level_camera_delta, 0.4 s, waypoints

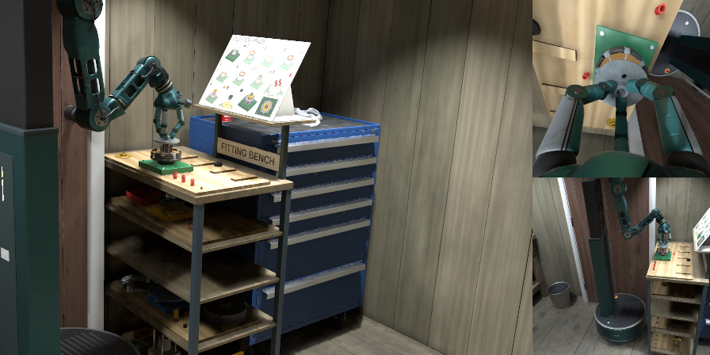R -317 420 2244, -1 100 0, -91 -1 -42, 17, tips 0 -16 152, 14 8 152, -15 9 151. Base. Camera 1395, 1 24 97, 100 -6 0

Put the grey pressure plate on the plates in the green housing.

R500523501500500500485t500520489i474484482m523487485 B500500500
